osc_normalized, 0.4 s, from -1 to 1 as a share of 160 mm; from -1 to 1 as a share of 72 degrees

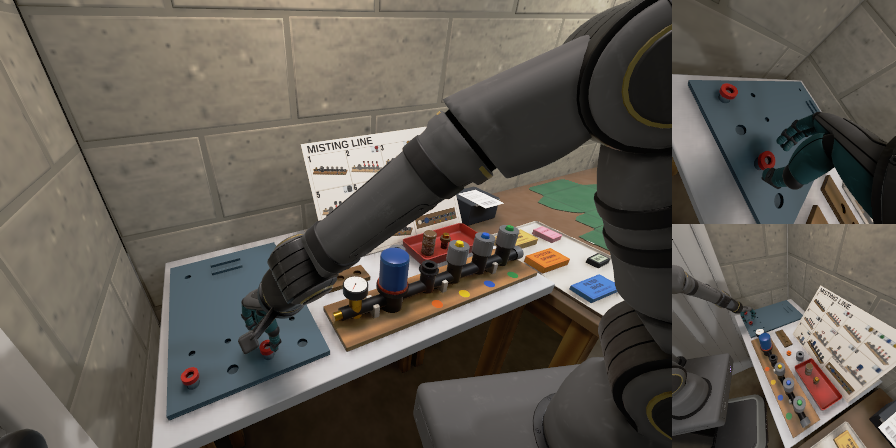R 271 408 882, 0 0 -100, 79 61 0, 36, tips 13 15 105, 20 64 105, 6 64 105. Camera -81 320 1283, 86 -8 -50, -11 -99 -3

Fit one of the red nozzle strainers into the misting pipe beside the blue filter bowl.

[0.000, 0.000, -0.087, 0.000, 0.000, 0.000, 0.29, -0.001, 0.038, 0.000, 0.000, -0.032, 0.000, 0.000, -0.038, 0.000]
